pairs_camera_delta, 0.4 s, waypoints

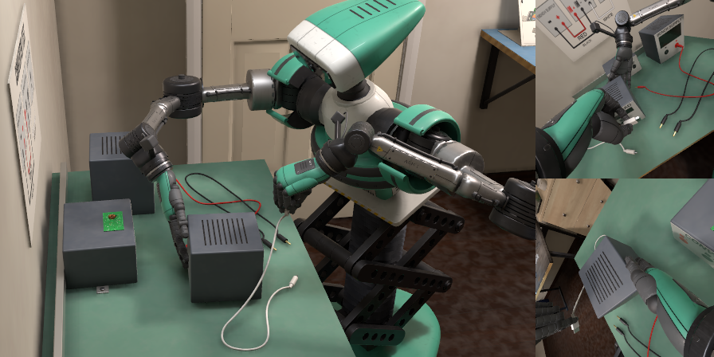R -112 78 1521, 94 32 13, -28 93 -22, 33, tips 55 105 73, 26 147 92, 3 157 97, -18 147 95, -39 122 86. L 39 59 1499, -15 78 61, 99 6 16, 0, tips 15 -37 124, 16 -54 125, 6 -45 63, -10 -43 56, -22 -42 50. Base. Camera 1710, 5 -87 -49

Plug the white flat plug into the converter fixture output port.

R: position x=+16 y=-1 z=+3 rotation rx=+0.9 ry=-1.5 rz=-3.7 grip=-16 thumb thumb_x=+0 thumb_y=-2 thumb_z=+4 index index_x=+1 index_y=-11 index_z=+12 middle middle_x=+1 middle_y=-12 middle_z=+13 ring ring_x=-1 ring_y=-10 ring_z=+9 little little_x=-1 little_y=+0 little_z=-1 | L: position x=+2 y=-1 z=+0 rotation rx=+0.0 ry=-0.1 rz=+0.1 thumb thumb_x=+5 thumb_y=-27 thumb_z=-12 index index_x=+5 index_y=+25 index_z=-13 middle middle_x=+0 middle_y=+0 middle_z=+0 ring ring_x=+0 ring_y=+1 ring_z=+0 little little_x=+1 little_y=+0 little_z=+0 | base forward=+0 left=+0 turn_left=+0.0
